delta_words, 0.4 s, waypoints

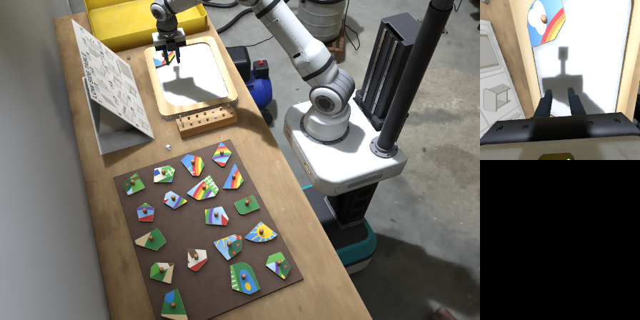R -261 1098 1282, 0 100 0, 96 0 29, 30. Base. Camera 2078, -1 80 60, 100 1 0

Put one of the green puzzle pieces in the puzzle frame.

R right 65 near 135 cw 4 B500500500
